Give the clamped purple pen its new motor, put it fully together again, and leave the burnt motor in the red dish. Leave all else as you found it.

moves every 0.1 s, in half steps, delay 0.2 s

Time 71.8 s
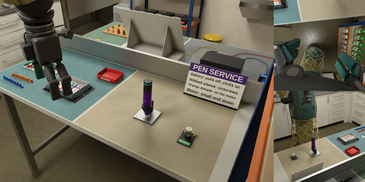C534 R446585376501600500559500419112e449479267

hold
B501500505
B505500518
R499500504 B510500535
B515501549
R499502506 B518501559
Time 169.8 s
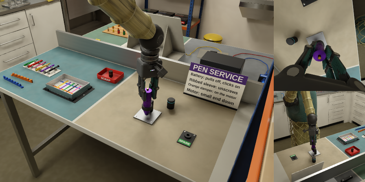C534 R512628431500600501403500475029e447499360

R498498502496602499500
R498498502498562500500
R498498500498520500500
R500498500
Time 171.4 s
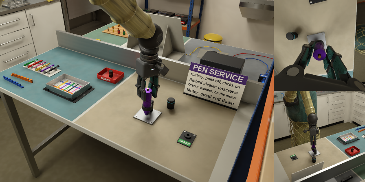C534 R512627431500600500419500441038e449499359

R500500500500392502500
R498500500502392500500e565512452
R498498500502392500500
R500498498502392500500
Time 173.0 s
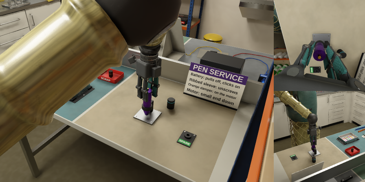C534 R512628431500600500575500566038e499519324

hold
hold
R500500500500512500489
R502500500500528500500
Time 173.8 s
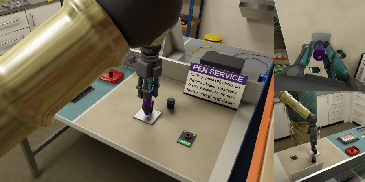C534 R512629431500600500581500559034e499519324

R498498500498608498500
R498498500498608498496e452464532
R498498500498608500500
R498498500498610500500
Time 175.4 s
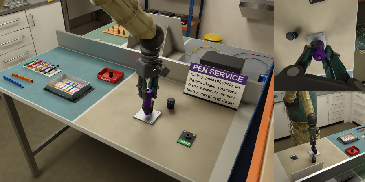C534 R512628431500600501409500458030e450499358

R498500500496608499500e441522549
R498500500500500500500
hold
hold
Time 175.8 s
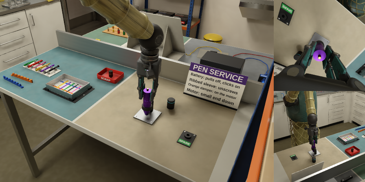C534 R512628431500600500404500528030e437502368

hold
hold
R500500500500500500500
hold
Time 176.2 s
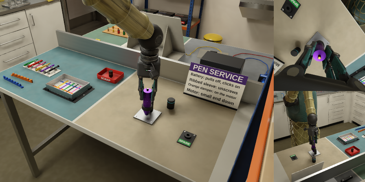C534 R512628431501600501400501509030e440501365

hold
hold
hold
R500500500500500500522
hold
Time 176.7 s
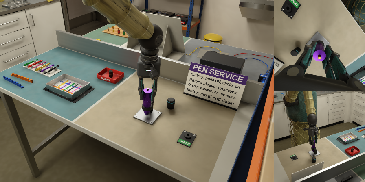C534 R512628431501600501400500509030e440501365

hold
hold
R498494500
R498482500500498500500
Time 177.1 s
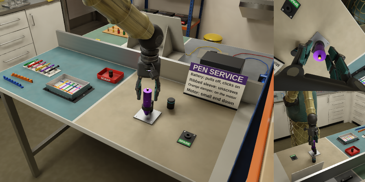C534 R513628431500600501400500509052e440501365

R500466500
R500448500
R507444505
R522452515
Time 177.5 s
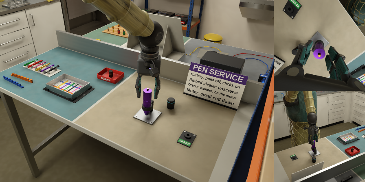C534 R512624431500600501400500508052e439499364

R545468530
R569484543
R580502551
R580522551500500502500
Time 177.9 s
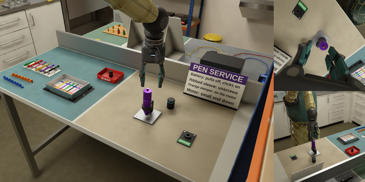C534 R517613434501600501400501508052e440499363

R569546543
R552574533
R533588522
R517588512
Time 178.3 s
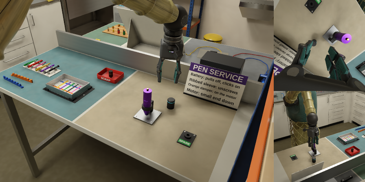C534 R534617445499600500400499508052e454514370

R505572505
R500548500
R500526500
R498510500e506504499
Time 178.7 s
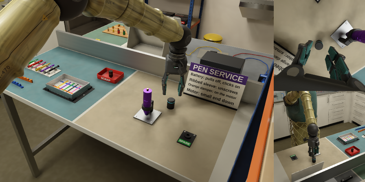C534 R539636448499600500400499508052e460527375

Re504498497
hold
hold
hold
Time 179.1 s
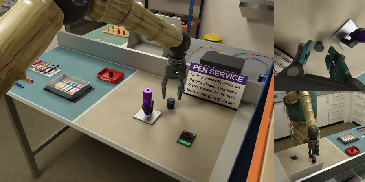C534 R539639448499600500400499508052e461529375

R500510500
R500522498
R500538498
R500548498
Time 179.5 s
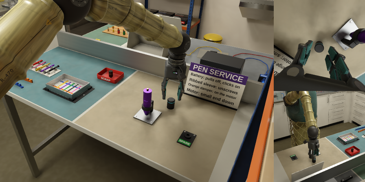C534 R539641448500600500400500508052e461529375

R500540498
R500526498
R498510500
R498502500
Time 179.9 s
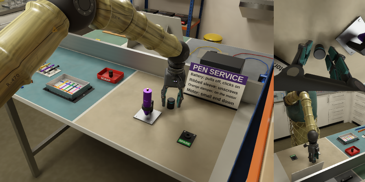C534 R540650448499600500400499508052e463534377

hold
hold
R500498500500500500468
hold
hold
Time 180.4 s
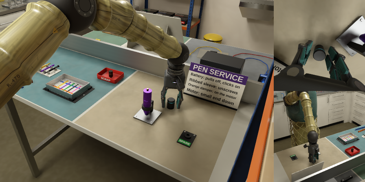C534 R540650448500600500400500508052e463534377

hold
hold
hold
R500494500
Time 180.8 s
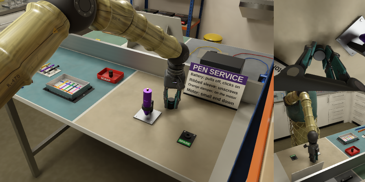C534 R540650448500600500400499508029e463534377

R500484500
R498464500
R498442500
R498422500
R496406499498500500500
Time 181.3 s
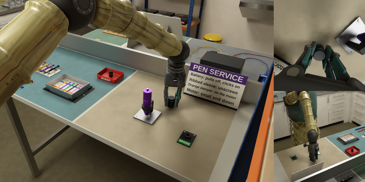C534 R540647448500600500400500508029e462532376

R489398495
R479398489
R466410482
R453426472e458430468
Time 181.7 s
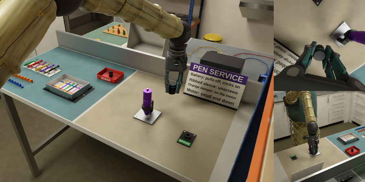C534 R539627447500600500400500508029e458522373

R440450464
R427474456
R423494454
R431504457498500500500
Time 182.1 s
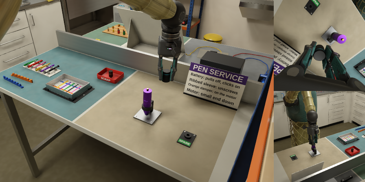C534 R529611441500600500400500508029e448507366

R448510467
R468514482
R485512492
hold
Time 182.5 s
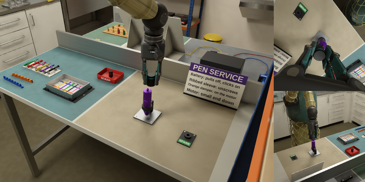C534 R514611432501600500400501508029e436496362

hold
hold
R500502500
R500508500
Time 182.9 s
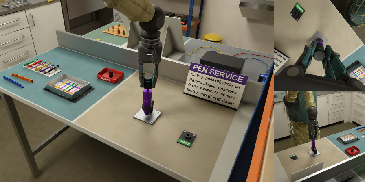C534 R512613431500600499400500508029e435496362

R500510500
R500510500
R498510500
R500514502
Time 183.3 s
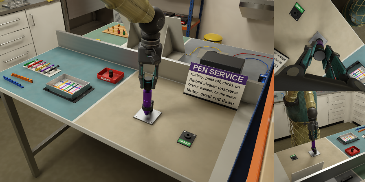C534 R512614431500600499400500508029e436496362

R500516502
R500520500
R500524500
R500528500
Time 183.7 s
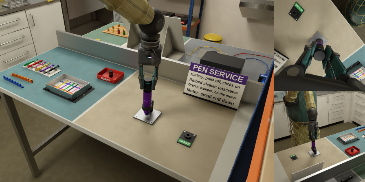C534 R512615431500600499400500508029e436497363

R500532500
R500534500
R500540500
R500544502
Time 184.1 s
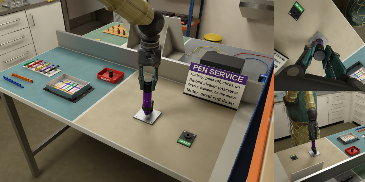C534 R512616431501600500400501508029e436497363

R502502502500500500500
hold
hold
hold
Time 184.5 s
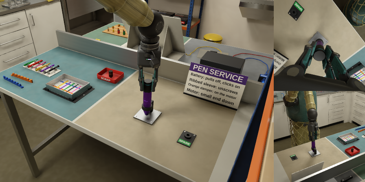C534 R512617431501600500400501508029e436497363

hold
hold
R500498502500498500500
R500494502
hold
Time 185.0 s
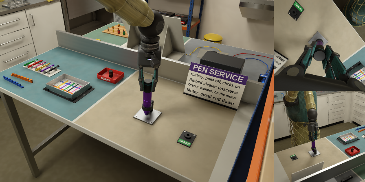C534 R512617431500600500400500508029e436497363

hold
R498498500500500500500
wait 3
R498498500500500500522
hold
hold
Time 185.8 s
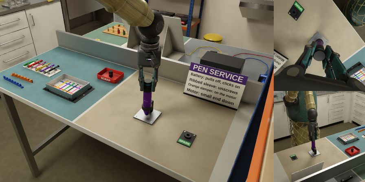C534 R512617431501600500400501508029e436497363

R500500500
R502496500
R502484500
R500466502
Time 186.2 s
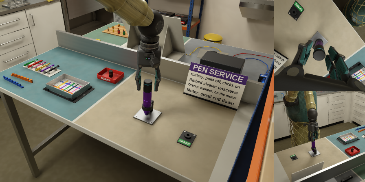C534 R512617431501600500400501508051e436497363

R498446502
R498434500
R500428500
R500436500
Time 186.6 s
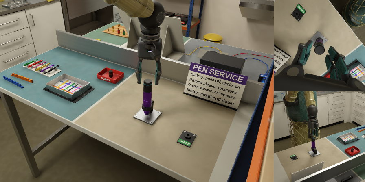C534 R512608431501600500400501508051e434495361

R500456500
R500476500
R500490500
hold
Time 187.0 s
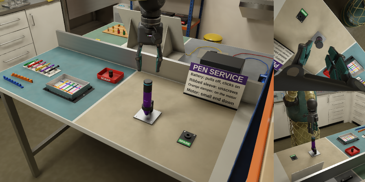C534 R512596431501600500400501508051e431491358

hold
hold
hold
hold
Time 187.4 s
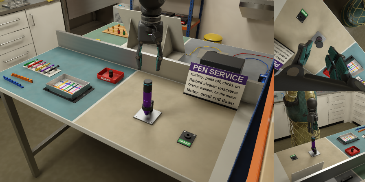C534 R512595431501600500400501508051e431490358

hold
hold
hold
hold
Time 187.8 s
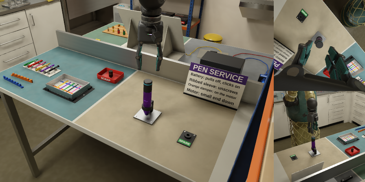C534 R512595431501600500400501508051e431490358

done
